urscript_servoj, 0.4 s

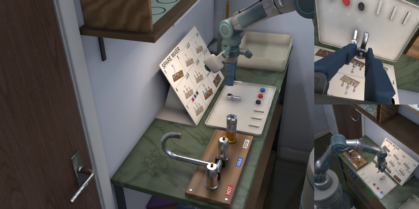R joints -3 29 96 0 55 -27, 596 24 125, 1 -1 -100, -50 86 -1, 27. Torso joints 142. Base. Camera -363 1015 924, 70 -45 -55, -58 -81 -8
servoj([-0.0458, 0.5034, 1.6682, -0.0073, 0.9621, -0.4790])
rq_move(179)
set_torso([0.142])
set_base([0.000, 0.000, 0.0000])

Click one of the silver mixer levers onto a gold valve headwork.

servoj([-0.2130, 0.3801, 1.8305, -0.0011, 0.9298, -0.3157])
rq_move(255)
set_base([0.000, 0.000, 0.0003])
